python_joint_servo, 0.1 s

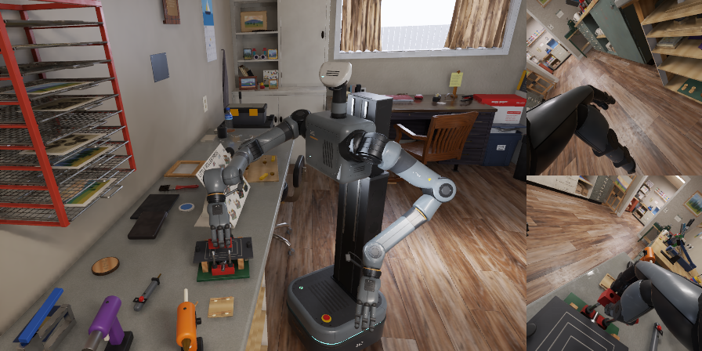R joints 71 14 -56 67 75 -60 -14, 631 154 900, 0 1 -100, 31 95 1, 14, tips 17 32 123, 25 62 125, 6 62 124, -14 60 121. L joints -53 37 -9 116 -21 -43 84, 240 436 633, 0 0 -100, -71 -70 0, 96, tips 17 13 122, 29 -106 123, 6 -107 125, -18 -107 121. Torso joints 603. Base. Camera 902 1078 1568, -38 -83 -41, -90 43 -4
right.servo_j([1.237, 0.246, -0.977, 1.166, 1.301, -1.052, -0.246])
right.gripper.move(0.014)
right.move_thumb(0.017, 0.032, 0.123)
right.move_index(0.025, 0.062, 0.125)
right.move_middle(0.006, 0.062, 0.124)
right.move_ring(-0.014, 0.060, 0.121)
left.servo_j([-0.918, 0.646, -0.165, 2.026, -0.368, -0.745, 1.469])
left.gripper.move(0.096)
left.move_thumb(0.017, 0.013, 0.122)
left.move_index(0.029, -0.106, 0.123)
left.move_middle(0.006, -0.107, 0.125)
left.move_ring(-0.018, -0.107, 0.121)
torso.move(0.603)
base.move(0.000, 0.000, 0.000)

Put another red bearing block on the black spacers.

right.servo_j([1.232, 0.240, -0.982, 1.160, 1.289, -1.036, -0.252])
right.gripper.move(0.000)
right.move_thumb(0.020, 0.062, 0.111)
right.move_index(0.023, 0.044, 0.118)
right.move_middle(0.006, 0.056, 0.122)
right.move_ring(-0.013, 0.054, 0.119)
left.servo_j([-0.919, 0.646, -0.164, 2.026, -0.367, -0.744, 1.469])
